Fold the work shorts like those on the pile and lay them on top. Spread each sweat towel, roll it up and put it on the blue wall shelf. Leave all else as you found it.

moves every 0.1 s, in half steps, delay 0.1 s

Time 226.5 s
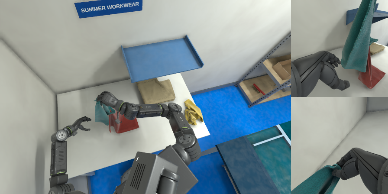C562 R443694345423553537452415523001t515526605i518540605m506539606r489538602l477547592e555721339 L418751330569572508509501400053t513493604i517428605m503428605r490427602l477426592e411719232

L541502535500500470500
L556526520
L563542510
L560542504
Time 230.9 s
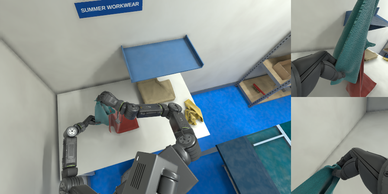C562 R443693345423553537452415523001t515526605i518540605m506539606r489538602l477547592e555721339 L432758335578562508510500400000t512469605i519457606m503459606r490462602l477460592e418726237

Lt502480493m501507497
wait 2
Lt502479492i497511495
R500502504 L500496496
R497508514500502498500 L496488494
R492516531498504496500 L489478491
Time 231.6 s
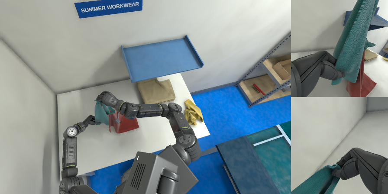C562 R443694346424553537452415523001t515526605i518540605m506539606r489538602l477547592e556721339 L431758335578562507510500400000t512469605i519457606m503459607r490462602l477460592e417726236

R487526547495508492500 L483468489
R482534557495510492500 L479462485
R481538564495510490500 L477458486
R481542564495512490500 L477456486
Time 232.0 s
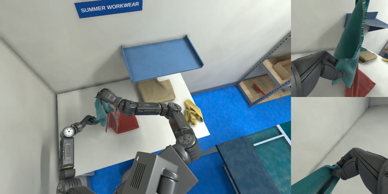C562 R440700355428557539450418528001t515526605i518540605m506539606r489538602l477547592e554721340 L428752333578562508510500400000t512469605i519457606m503459607r490462602l477460592e415724234

R482544561495512490500e482494505 L479454485
R484548559493512490500 L481456487498498498500e481480491
R484550557493512490500 L485458489496494494500e481480491
R486552555493512490500 L489462493493490492500
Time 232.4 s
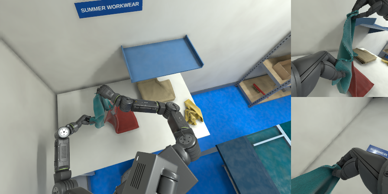C562 R437708366434563541447422534001t515526605i518540605m506539606r489538602l477547592e551720340 L424745331578561508511499401000t512469605i519457606m503459607r490462602l477460592e412721232

R486556551495512490500 L492464495489486491500
R487560549495512488500 L494468494487484491500
R487564545493512488500 L494468496487482489500
R487566541493512490500 L494470496487482489500
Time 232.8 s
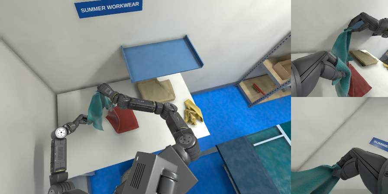C562 R434718375440568543445427540001t514526606i518540605m506539605r489538602l477547592e547721339 L423740331581558511519492402000t512469605i519457606m503459607r490462602l477460592e410718230

R489568537493510492500 L494470496487482489500
R490570535493508492500 L496472496487484489500
R492572533495508492500 L496474498489484491500
R494574530495508492500 L496476498487482491500
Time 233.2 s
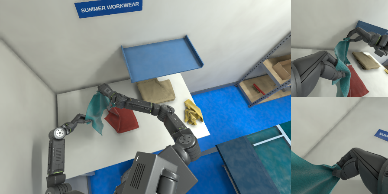C562 R432730381446572543444431546001t514526606i518539605m506539605r489538602l477547592e543724336 L422735330583554515528483405000t512469605i519457606m503459607r490462602l477460592e408716228

R494574527496506494500e471508484 L496476500487482491500
R494576525494506494500e471506484 L496476500487482489500
R496576522494506494500 L496478502487482489500
R495578520495506492500 L498480502487482489500
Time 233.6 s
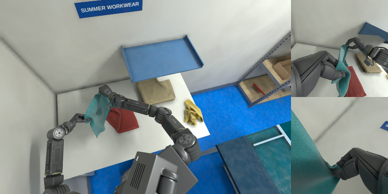C562 R431743386450575543444434550001t514525606i518539605m506539605r489538602l477547592e539725333 L421731331584550520536474410000t512469605i519457606m503458607r490462602l477460592e406714227

R497578516495506492500 L498482504487482491500
R499572512496506494500 L500486504489484491500
R501560508496506494500 L500488502491488493500
R502542506 L500490500494492494500t502481493m501508496
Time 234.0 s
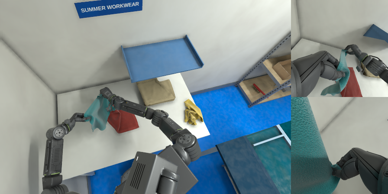C562 R430755388454578542443438553001t515526606i518540605m506539606r489538602l477547592e534728329 L420729332585547525543466416000t513467605i519454607m503458607r490462602l477460592e406712227

R502524504
Rt500526490 L502494498i497516494
hold
hold
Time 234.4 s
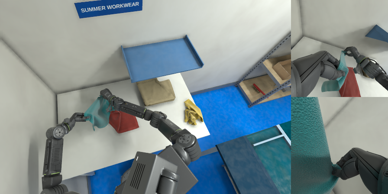C562 R430758388455579542443438554001t516526605i519540605m506539606r489538602l477547592e532728328 L420729332585546525544464418000t514466605i519452607m504457607r490462602l477460592e405712228

hold
hold
hold
hold
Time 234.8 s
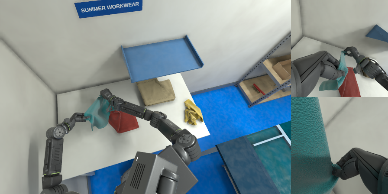C562 R430758388455579542443439554001t516526605i519540605m506539606r489538602l477547592e532728328 L420729332585546525544464418000t514466605i519452607m504457607r490462602l477460592e405712228

hold
hold
hold
hold
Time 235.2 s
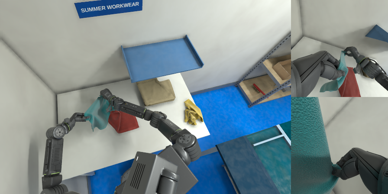C562 R430758388455579542443439554001t516526605i519540605m506539606r489538602l477547592e532728328 L420729332585546525544464418000t514466605i519452607m504457607r490462602l477460592e405712228

hold
hold
hold
hold
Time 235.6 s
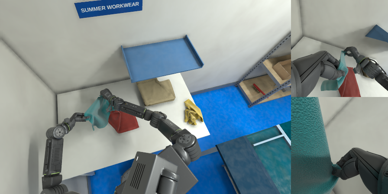C562 R430758388455579542443439554001t516526605i519540605m506539606r489538602l477547592e532728328 L420729332585546525544464418000t514466605i519452607m504457607r490462602l477460592e405712228

hold
hold
hold
hold
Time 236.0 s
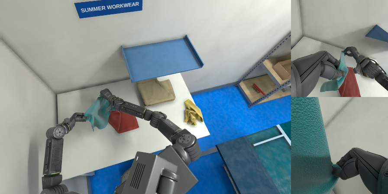C562 R430758388455579542443439554001t516526605i519540605m506539606r489538602l477547592e532728328 L420729332585546525544464418000t514466605i519452607m504457607r490462602l477460592e405712228

hold
hold
hold
R506498504e501504508 L502494498e496504502
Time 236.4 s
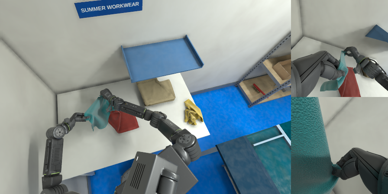C562 R430758388455579542443439554001t516526605i519540605m506539606r489538602l477547592e532728328 L420729332585546525544464418000t514466605i519452607m504457607r490462602l477460592e405712228

Re503512514 Le494512502
R504498504e505520518 Le492518505
Re507524520 Le492524505
Re507528520 Le492528505
